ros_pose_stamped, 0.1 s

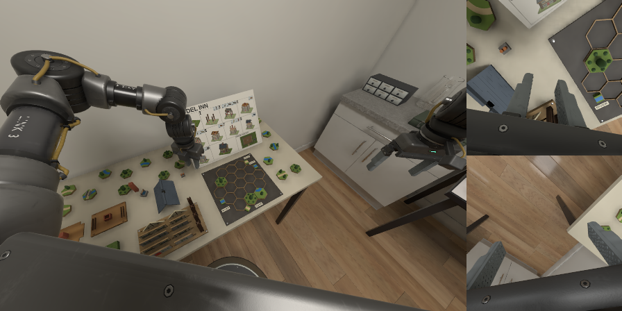R 470 -424 279, 0 0 -100, 0 100 0, 110. L 493 244 132, 0 0 -100, -17 -99 0, 30. Base. Head 9 50. Camera 126 12 666, 63 10 -77, 16 -99 0
right_pose: {position: {x: 0.4698, y: -0.4243, z: 0.2787}, orientation: {x: 0.000, y: -1.000, z: 0.000, w: 0.000}}
right_gripper: {position: 0.1100}
left_pose: {position: {x: 0.4929, y: 0.2443, z: 0.1317}, orientation: {x: 0.996, y: -0.085, z: -0.001, w: 0.002}}
left_gripper: {position: 0.0305}
base: {forward: 0.0000, left: 0.0000, turn_left: 0.000}
head: {pan: 0.156, tilt: 0.874}

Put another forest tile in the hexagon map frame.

right_pose: {position: {x: 0.4698, y: -0.4241, z: 0.2787}, orientation: {x: 0.000, y: -1.000, z: 0.000, w: 0.000}}
left_pose: {position: {x: 0.4919, y: 0.3034, z: 0.1316}, orientation: {x: 0.998, y: -0.069, z: -0.001, w: -0.001}}
head: {pan: 0.153, tilt: 0.874}
